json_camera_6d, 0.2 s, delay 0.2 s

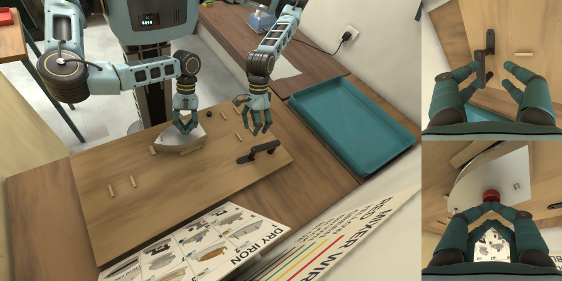R -90 -43 734, -8 85 53, 99 1 13, 0, tips 18 -6 130, 19 5 130, -19 6 131, -19 -5 132. L 158 -46 742, 5 84 54, -38 -49 78, 38, tips 19 27 131, 19 -27 131, -19 -27 131, -19 27 131. Base. Camera 1507, 13 -54 -83
{"right": {"position": [-0.090, -0.043, 0.734], "rotation": [-0.106, -0.531, 0.840, 0.991, 0.008, 0.131], "gripper": 0.000, "thumb": [0.018, -0.006, 0.130], "index": [0.019, 0.005, 0.130], "middle": [-0.019, 0.006, 0.131], "ring": [-0.019, -0.005, 0.132]}, "left": {"position": [0.158, -0.046, 0.742], "rotation": [-0.922, 0.245, -0.299, -0.384, -0.488, 0.784], "gripper": 0.038, "thumb": [0.019, 0.027, 0.131], "index": [0.019, -0.027, 0.131], "middle": [-0.019, -0.027, 0.131], "ring": [-0.019, 0.027, 0.131]}, "base": [0.000, 0.000, 0.000]}

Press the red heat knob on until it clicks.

{"right": {"position": [-0.092, -0.036, 0.746], "rotation": [-0.107, -0.532, 0.840, 0.991, 0.008, 0.131], "gripper": 0.000, "thumb": [0.018, 0.009, 0.122], "index": [0.019, -0.019, 0.116], "middle": [-0.019, -0.021, 0.115], "ring": [-0.019, 0.021, 0.115]}, "left": {"position": [0.158, -0.046, 0.742], "rotation": [-0.922, 0.245, -0.299, -0.384, -0.489, 0.784], "gripper": 0.038, "thumb": [0.019, 0.027, 0.131], "index": [0.019, -0.027, 0.131], "middle": [-0.019, -0.026, 0.131], "ring": [-0.019, 0.027, 0.131]}, "base": [0.000, 0.000, 0.000]}
